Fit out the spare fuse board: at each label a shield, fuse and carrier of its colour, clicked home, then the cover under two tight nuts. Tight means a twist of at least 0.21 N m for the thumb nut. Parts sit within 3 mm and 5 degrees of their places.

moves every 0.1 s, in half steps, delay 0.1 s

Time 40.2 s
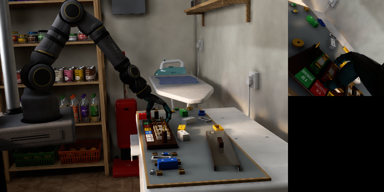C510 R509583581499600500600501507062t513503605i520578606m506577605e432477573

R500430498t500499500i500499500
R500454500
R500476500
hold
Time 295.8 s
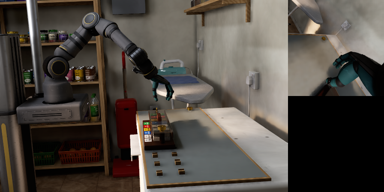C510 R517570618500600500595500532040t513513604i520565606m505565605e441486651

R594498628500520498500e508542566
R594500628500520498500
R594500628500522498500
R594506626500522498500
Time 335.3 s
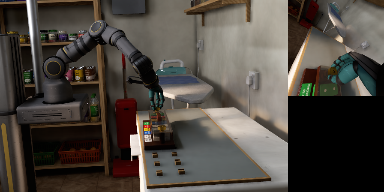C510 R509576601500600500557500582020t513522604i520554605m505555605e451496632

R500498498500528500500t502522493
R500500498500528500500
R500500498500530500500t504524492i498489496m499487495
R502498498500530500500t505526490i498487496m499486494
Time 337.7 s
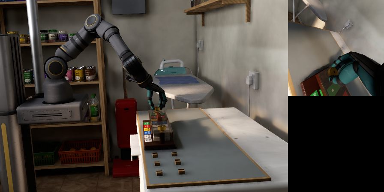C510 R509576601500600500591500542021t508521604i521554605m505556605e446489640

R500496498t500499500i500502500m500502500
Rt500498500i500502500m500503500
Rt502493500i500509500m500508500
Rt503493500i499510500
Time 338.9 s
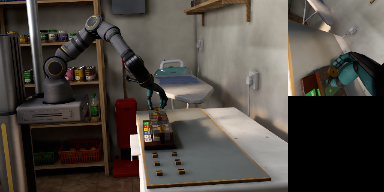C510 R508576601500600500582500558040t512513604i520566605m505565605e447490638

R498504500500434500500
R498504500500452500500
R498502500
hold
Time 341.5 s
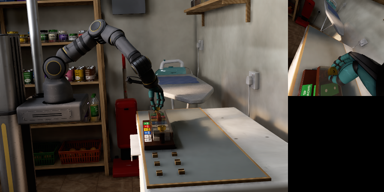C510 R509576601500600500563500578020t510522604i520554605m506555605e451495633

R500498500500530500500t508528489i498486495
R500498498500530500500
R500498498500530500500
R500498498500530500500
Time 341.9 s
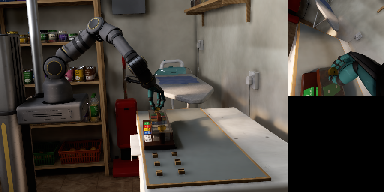C510 R508576601500600500574500567020t510522604i521553605m507555605e449492635

R500498498500530500500t508529489m498484493
R500498498500530500500
R500498498500524500500
R500498498500516500500t510528489i496487495
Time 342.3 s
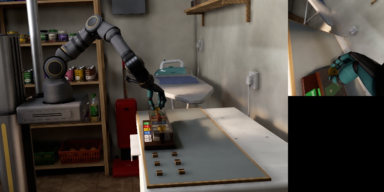C510 R508576601500600500584500554019t509523604i522553605m506555605e447490637

hold
hold
Rt512528489
hold
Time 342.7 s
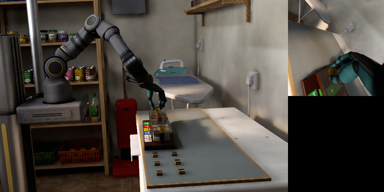C510 R508576601500600500588500548019t510522604i521553605m506555605e446489638

Rt509522492i498490496m499487495
R500498498t503508499i499496499m499496499
R500496498t499500500i500501500m500501500e503504507
Rt499499500m500501500
R500496498t500499500i500502500m500502500
Rt500498500i500502500m500502500
Rt501495499i499506499m500505499
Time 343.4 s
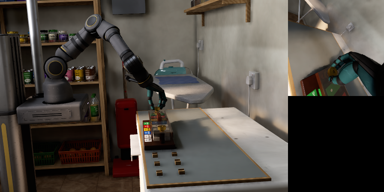C510 R509576601500600500588500548024t509520604i521556605m506558606e446489639

Rt502491500i500511500m500508500
Rt503493500i499510500m500507500
Ri499505500
Rt502499500
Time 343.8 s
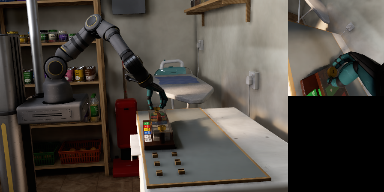C510 R508576601500600500588500548038t511514604i521565605m506564606e446489639

R500500500500490500500
R500500500500474500500
R500500500500456500500
R500498498500440500500
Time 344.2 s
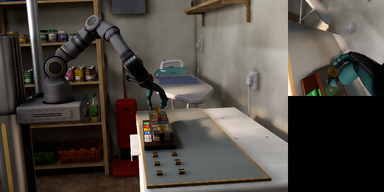C510 R508576601500600500586500552041t512513604i520566605m506566606e447490638

R500500498500436500500
R498504500500440500500
R496504499500454500500
hold
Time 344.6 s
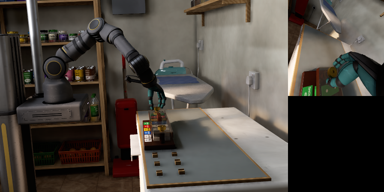C510 R508576601500600500565500576041t512513604i520566605m506566606e450494633

hold
hold
hold
R502500498t500503500i500498500m499496499
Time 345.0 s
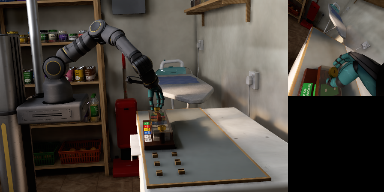C510 R508576601500600500555500583041t512513604i520566605m506566606e451496631

R504500499t500505500i500495500m499494499
hold
Rt500504500i500496500m500495500
R502500500t500504500i500496500m500496500
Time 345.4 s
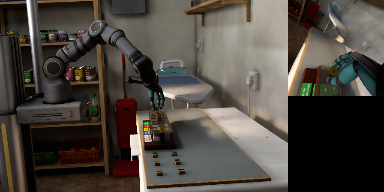C510 R508576601500600500555500583032t512517604i520561605m505561605e451496631

Ri500496500m500496500
Rt500503500i500496500m500496500
Rt500503500i500496500m500496500
Rt500499500i500496500m500496500
Ri500496500m500501500
Rt501510498i500497499m500496498
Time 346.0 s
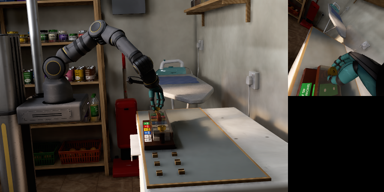C510 R509576601500600500555500583024t513519604i520556605m505555605e451496631

Rt502522493i499492497m500491496
Rt502526491i498489496m500488495
Rt502519494i498491497m500491496
R500498500500504500500t503519494i498490497m499490496
R498498502500512500500t503520494
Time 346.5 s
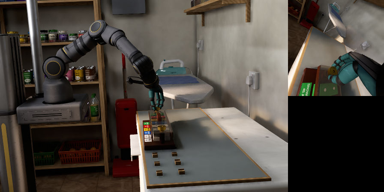C510 R509576601500600500555500583021t512522604i520555605m506555604e451496631

R498498502500520500500i499489497m499489496
R498498502500526500500t503522493e493488517
R498498500500528500500t505525491i499488496m500487495
R500498500500528500500t506527490i498487496m500486494
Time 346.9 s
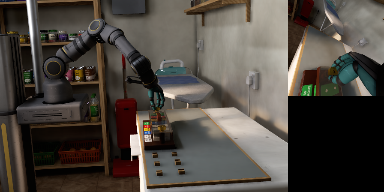C510 R508576601500600500564500577021t511522604i520554605m505555605e450494632

R500498500500528500500t505524492i498489497m499487495
R500498500500528500500t504519495i498492498m499489496
R500500498500528500500t505522493i498491497m499488495
R500500498500528500500t505524491i498490496m499486494
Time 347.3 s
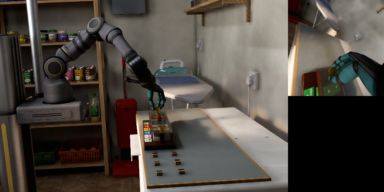C510 R508576601500600500575500567020t511522604i520554605m505556605e449492635

R500500498500528500500t506527489i498488495m499485493
R500500498500528500500
R500498498500522500500
Rt508526490
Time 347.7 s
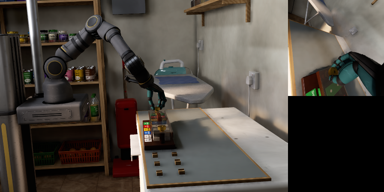C510 R508576601500600500584500555019t509523604i520553604m505555605e447490637

R500498498500508500500
hold
hold
Rt510526490
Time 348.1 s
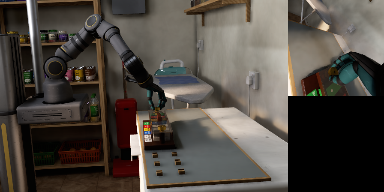C510 R508576601500600500586500551019t509523604i520553604m505556605e446489638

Rt508520493i498491497m500488495
Rt503507499i499497500m500496499
R500496498t500499500i500501500m500501500
Rt500499500i500501500m500501500
R500496498t500498500i500502500m500501500
Rt500498500i500502500m500502500
Rt501494500i500505500m500505500
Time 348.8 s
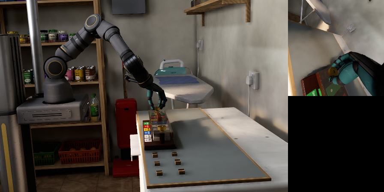C510 R508576601500600500586500550024t509521604i520556605m505558605e446489638

Rt502492500i499510499m500509499
Rt503494501i499509500m500506500
Ri500505500
Rt502499500
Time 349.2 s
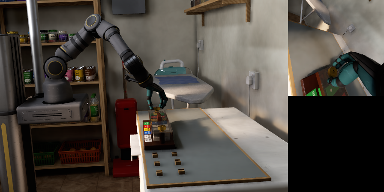C510 R508576601500600500586500550038t510514604i520564605m505565605e446489638

R502490500
R500472500t501500500
R500442500m501500500e480480511
R494410499e466468513
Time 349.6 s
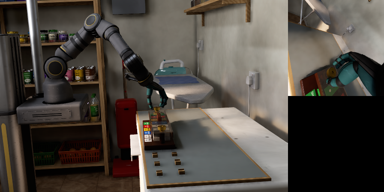C510 R508573601500600500586500550040t512513604i520566605m505565605e445488638

R486384500e451456513
R470372499e436446510
R456386497
R446420498
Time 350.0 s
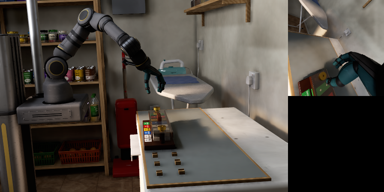C510 R506556601501600500586500550040t512513605i520566605m506565605e438482640

R452456499
R468482499
R486494500
hold
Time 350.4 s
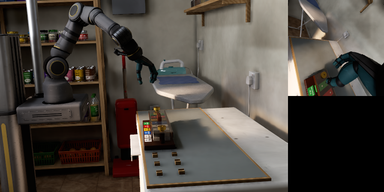C510 R498548601501600500586499550040t512513605i520566605m506565605e429476640

hold
hold
hold
hold
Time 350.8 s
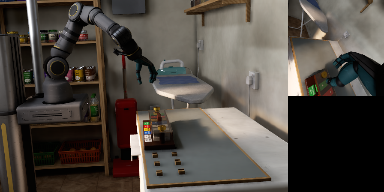C510 R498548601500600500586500550040t512513605i520566605m506565605e429475640

hold
hold
hold
hold
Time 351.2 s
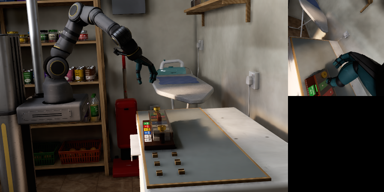C510 R498548601500600500586500550040t512513605i520566605m506565605e429475640

done
